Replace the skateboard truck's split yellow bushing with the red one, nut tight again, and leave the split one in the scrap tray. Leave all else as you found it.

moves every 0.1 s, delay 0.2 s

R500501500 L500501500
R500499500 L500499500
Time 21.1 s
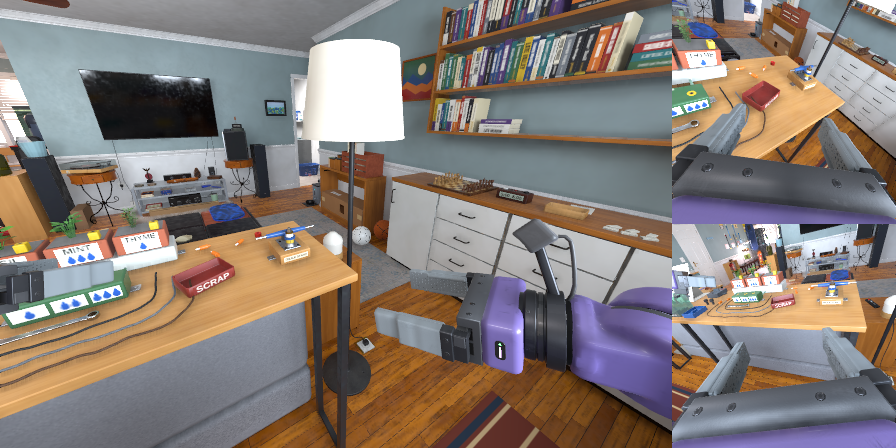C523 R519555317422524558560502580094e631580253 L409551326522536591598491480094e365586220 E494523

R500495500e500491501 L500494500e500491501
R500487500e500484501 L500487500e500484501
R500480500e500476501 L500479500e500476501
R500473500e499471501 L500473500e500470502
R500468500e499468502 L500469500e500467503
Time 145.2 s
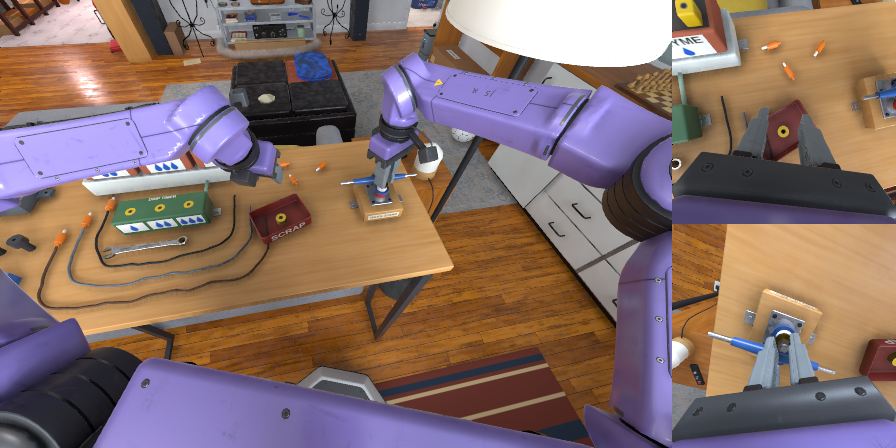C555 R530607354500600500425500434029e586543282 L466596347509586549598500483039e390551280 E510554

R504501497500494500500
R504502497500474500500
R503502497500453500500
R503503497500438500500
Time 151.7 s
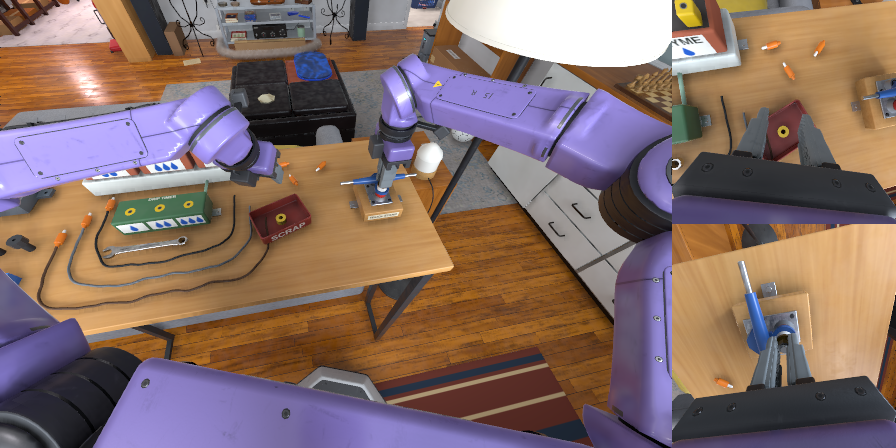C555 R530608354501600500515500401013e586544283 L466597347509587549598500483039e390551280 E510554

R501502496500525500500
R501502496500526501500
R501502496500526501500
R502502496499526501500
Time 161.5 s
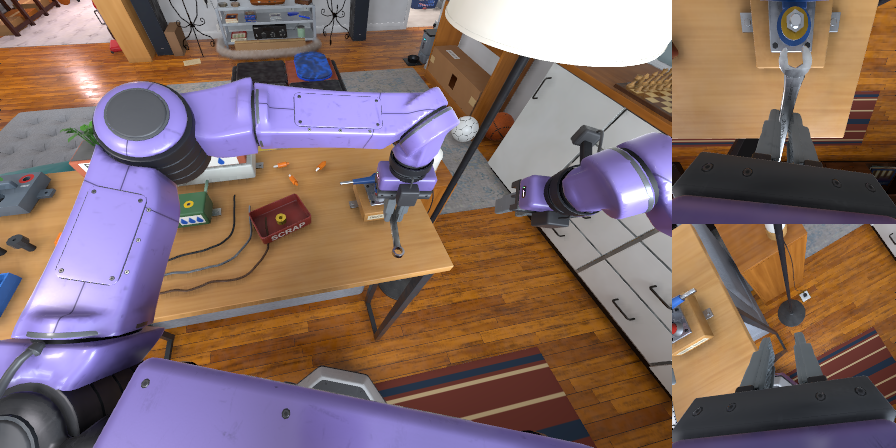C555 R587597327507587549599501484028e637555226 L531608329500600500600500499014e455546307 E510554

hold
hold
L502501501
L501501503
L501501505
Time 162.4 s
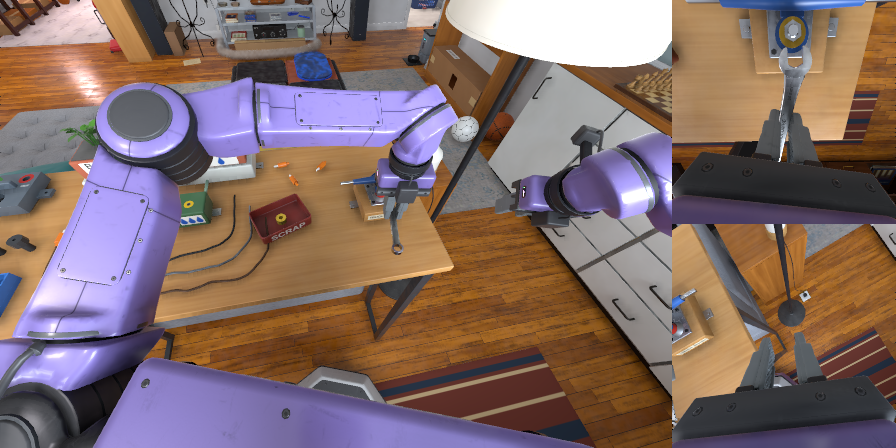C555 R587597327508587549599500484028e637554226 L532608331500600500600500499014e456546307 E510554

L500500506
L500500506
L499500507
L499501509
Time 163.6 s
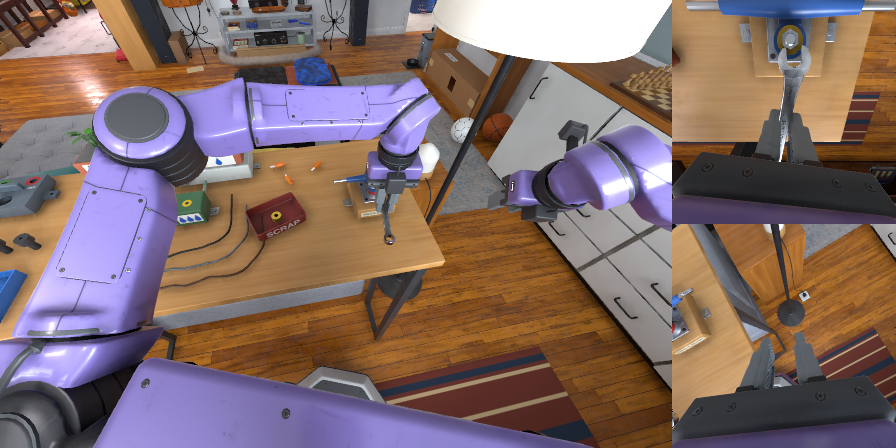C554 R582597331508586550599501484028e629551236 L526608339499600499600501500014e447548313 E510554

hold
R500502501 L500501502501500500500
hold
R503500496 L502499494
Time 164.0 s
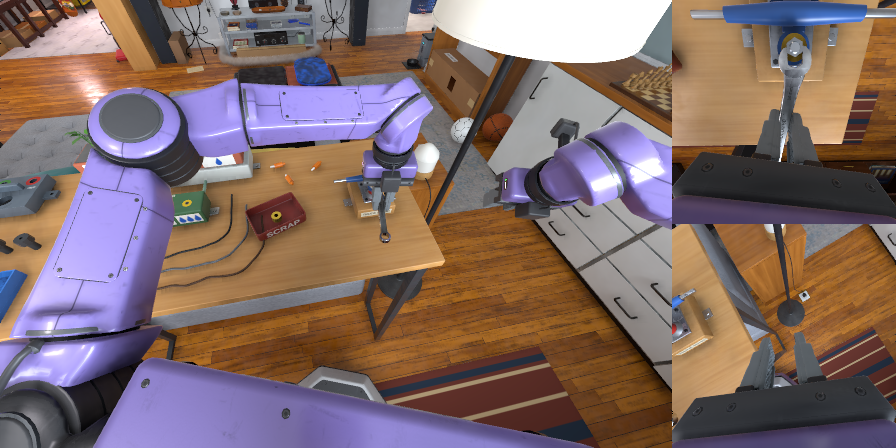C554 R581597332508587549599500484028e628549238 L525609340501600499600499499014e446548313 E510554

L502499494
L503499496
L503499498
L502499499
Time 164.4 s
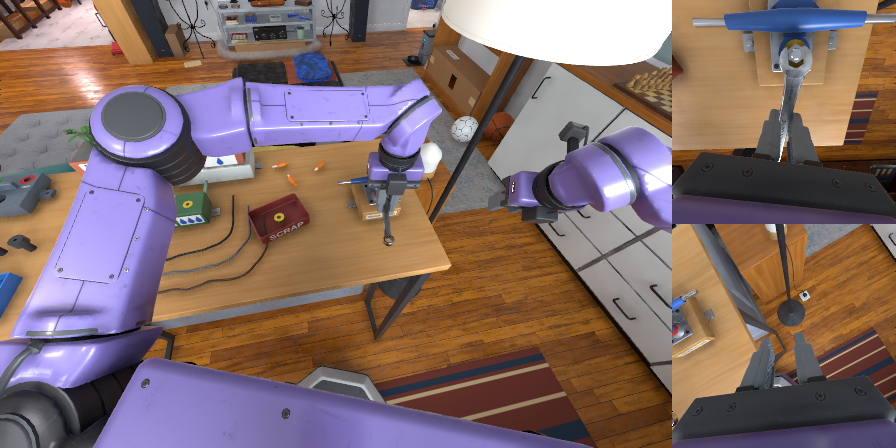C555 R584597329508587549599500484028e634551231 L528608336501600500600499497014e452547308 E510554

L502499500
R506500495 L501499502
L500499504
L499500505
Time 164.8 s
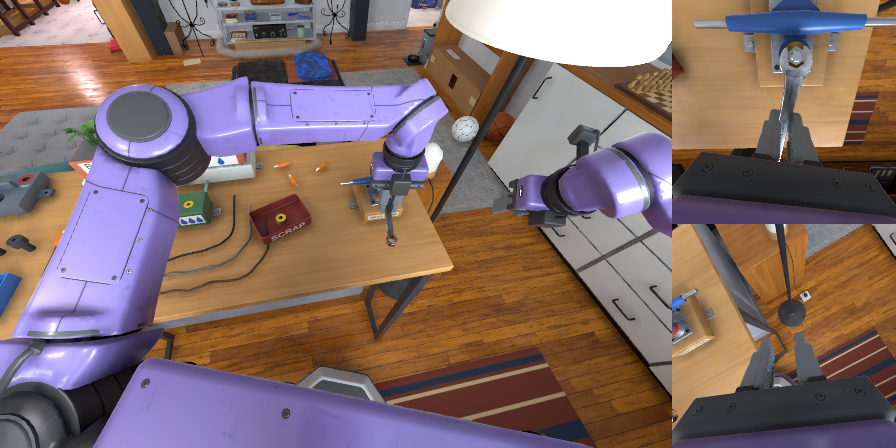C555 R586597327507587549599501484028e636554227 L530608336500600500600500499014e454547307 E510554

hold
hold
hold
hold
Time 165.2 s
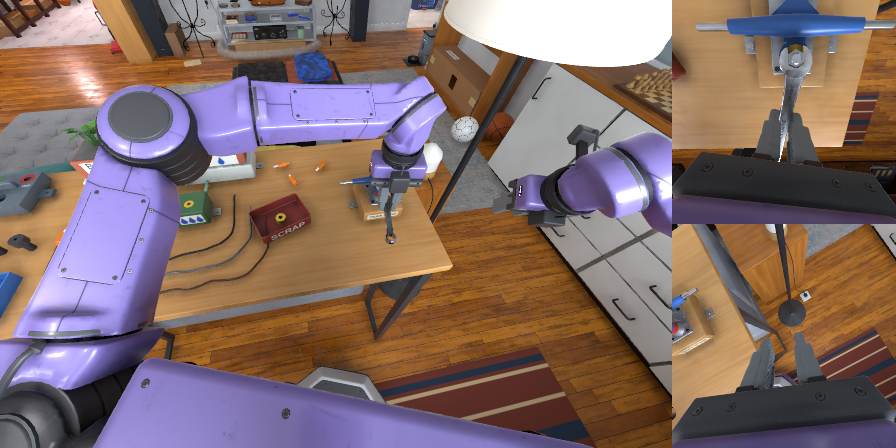C555 R586597328507586550599501484028e636554228 L529608337500600499600500498014e454547308 E510554

hold
L499501503501501500500
L494501504501509500500
L488501505501517500500
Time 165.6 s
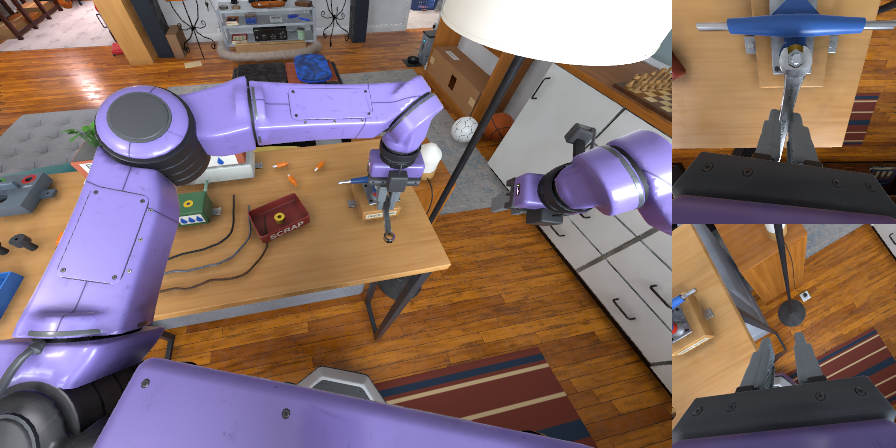C555 R585597329508586550599501484028e634553230 L528608338500600499600500499014e452547309 E510554

L484501506501525500500
L481501507501529500500
L480501509501531500500
L480501511501531500500
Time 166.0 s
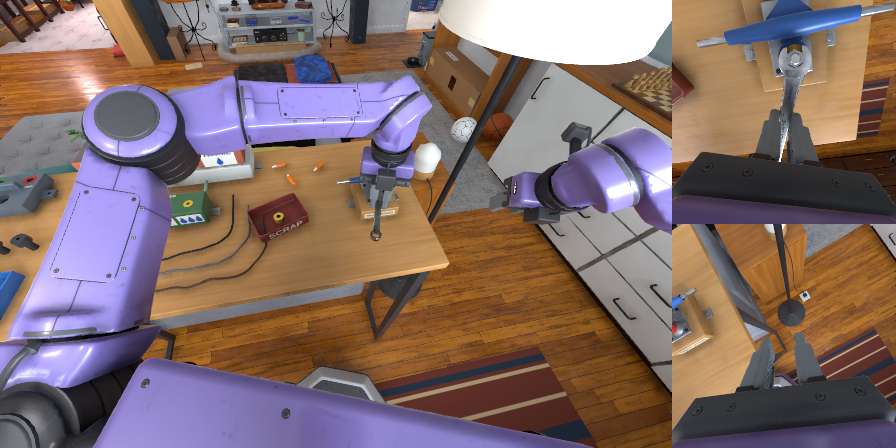C555 R584597330508587550599500484028e633552232 L523608340500600499598500479014e448547311 E510554

L480501513501531500500
L481501514501531500500
L482501516501531500500
L484501517501529500500
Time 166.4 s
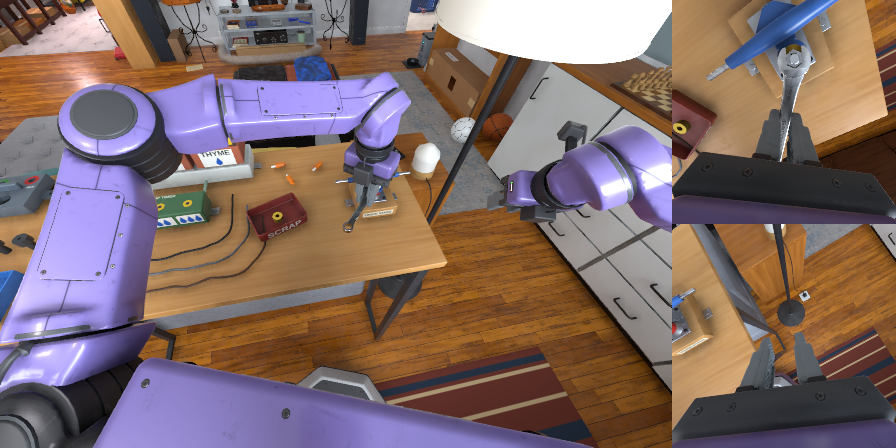C554 R583597331508587550599500484028e631551235 L516608343500600499585499447014e440547312 E510554

L485501517502528500500
L487501518502526500500
L488501518502524500500
L490501518502523500500
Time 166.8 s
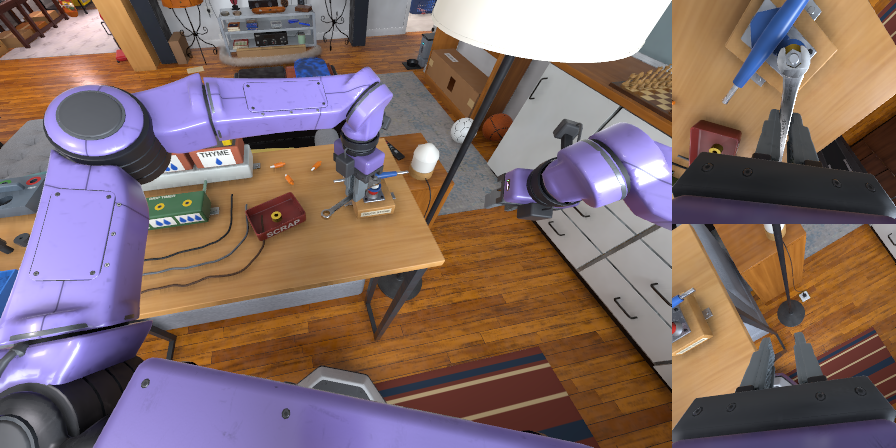C554 R581597332508586550599500484028e628550238 L510608348500600499563499423015e435548314 E510554

L491501518502522500500
L492501518502522500500
L493501518502521500500
L494501518502521500500
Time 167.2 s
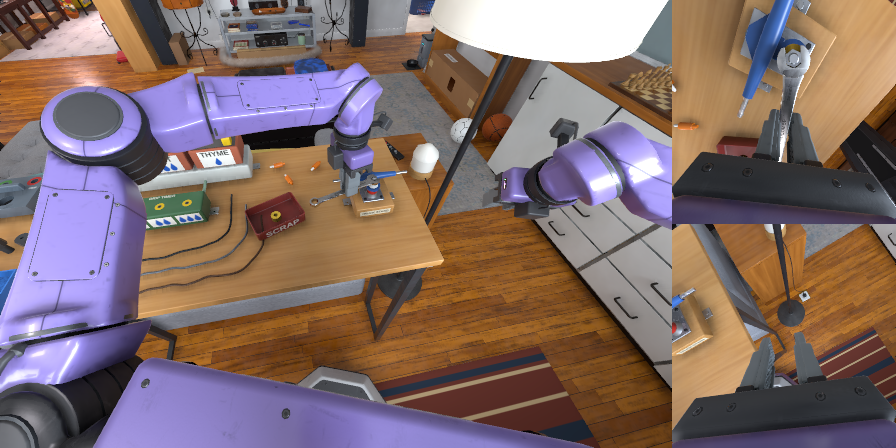C554 R580597333508586550599500484028e627549240 L507608353500600498542499409015e433548314 E510554

R499502502 L494501520502523500500
R499502502 L495501520502523500500
L496501517502518500500
hold
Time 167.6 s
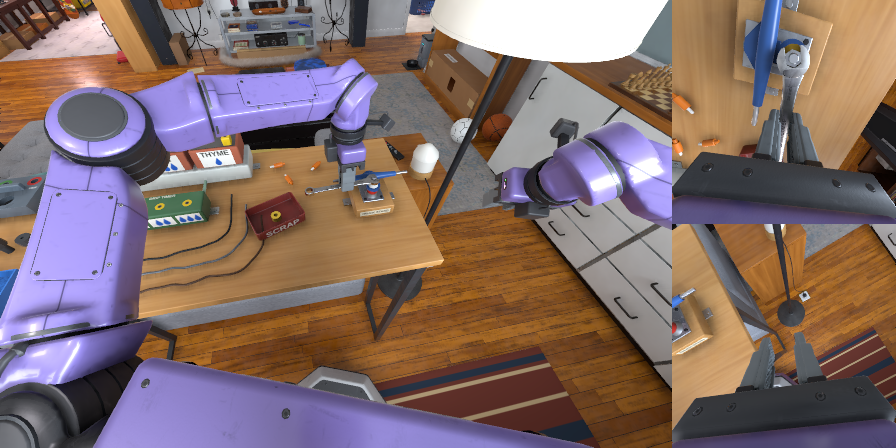C554 R580597333508586550599500484028e627549240 L505609357500600498520498402015e434548315 E510554

hold
hold
hold
L499501503503495500500
L499501498503488500500
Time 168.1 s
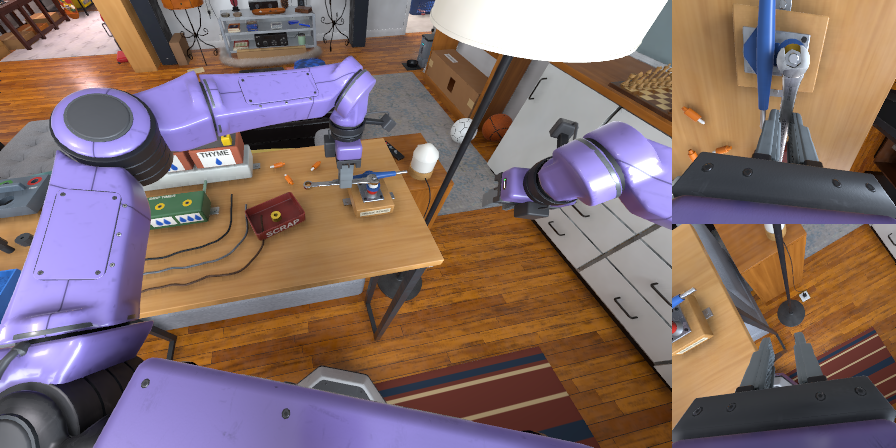C554 R580597333508586550599500484028e627549240 L505609358500600498510498401015e435549315 E510554

L496501495502487500500
L492501493
L487500493
L486498493
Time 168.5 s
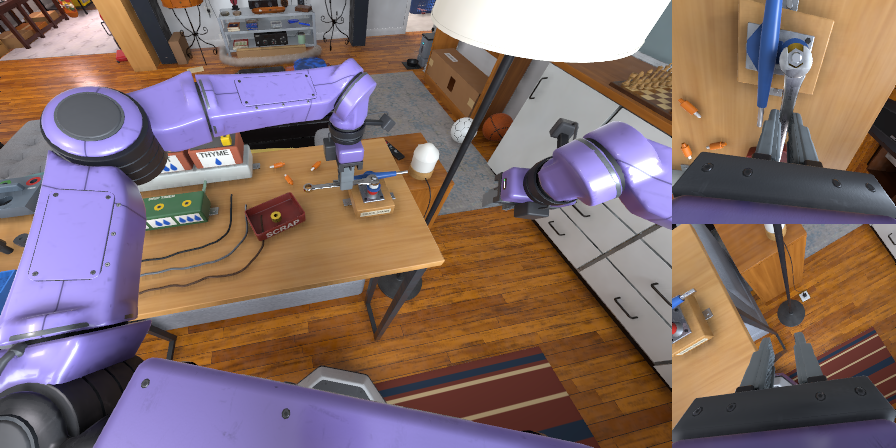C554 R580597333508587549599500484028e627549239 L505609356500600500519500402014e433548313 E510554

L485490493
L484481492501495501500
R503501497 L476478488500486500500
L465480484500473501500
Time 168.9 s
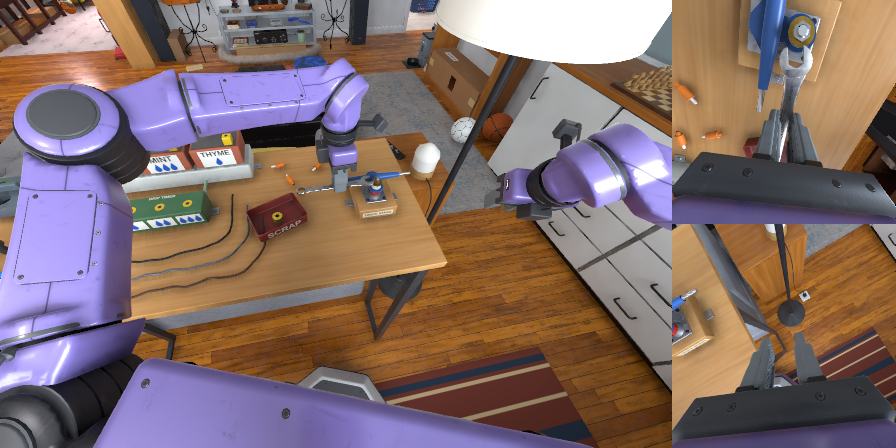C555 R582597331508587549599500484028e630549236 L501607353500600500522500403014e431546310 E510554

L454486481500461501500
R510499490501500501500 L449491478500454501500
R511500491 L446496478500451501500
L441500481500449501500
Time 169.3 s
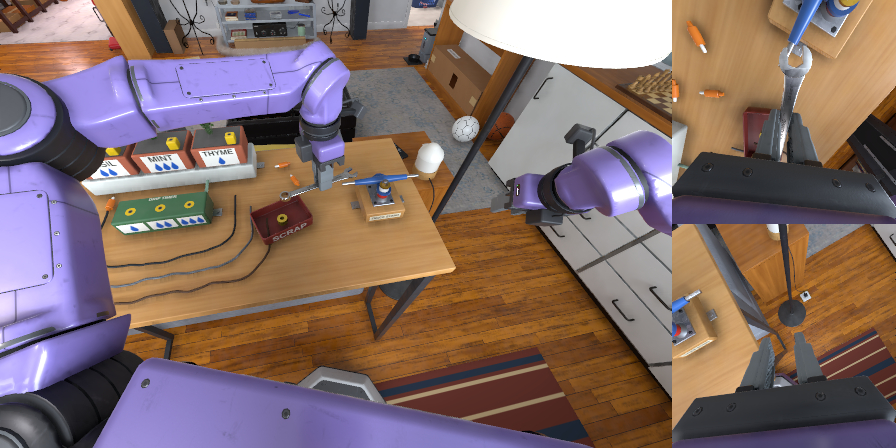C555 R586597327508587549599500484028e637553227 L492601345501600500552499414014e427542301 E510554

L436503484499449501500
L434503486499449500500
L434503485499449500500
L436502484499449500500
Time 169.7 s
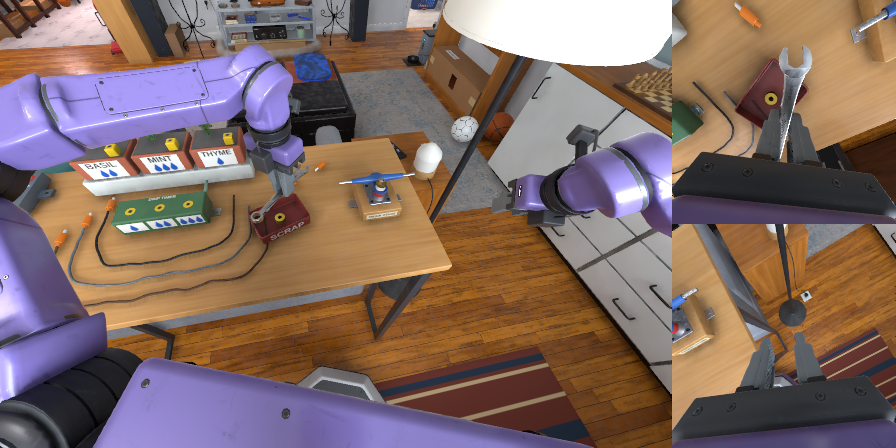C555 R585597328507586550599501484028e636554228 L471601341500600501590500457014e406544294 E510554

L439501482499449501500
L440501482499449501500
L439502483499449501500
L437503484499449500500
